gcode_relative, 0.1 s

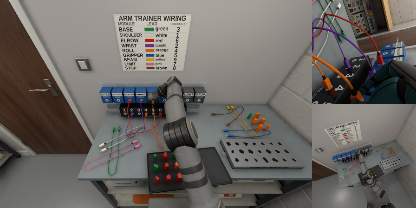R 633 173 180, 45 1 -90, -1 100 1, 2, tips 14 29 104, 14 50 105, 6 37 55. Base. Camera 25 159 667, 77 -1 -63, -1 -100 0

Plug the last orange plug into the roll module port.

G91 G1 X0.3 Y0.0 Z0.1 A0.0 B0.0 C0.0 S0.0
M100 (thumb) -0.4 1.4 -0.3
M100 (index) 0.4 -1.7 -0.5
